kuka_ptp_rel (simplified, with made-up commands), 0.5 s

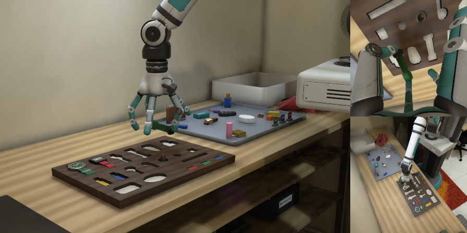R joints -21 37 105 -1 39 18, 552 187 869, 0 -1 -100, 100 6 0, 94, tips 0 -52 147, 113 -37 129, 35 48 147, -32 44 147, -113 -37 129. Torso joints 680. Base. Camera -108 1140 1179, 52 -82 -24, -85 -53 -1

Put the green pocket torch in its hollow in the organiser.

PTP_REL {A1 -5.92, A2 9.10, A3 -11.24, A4 0.45, A5 2.24, A6 3.73}
GRIP(79.4)
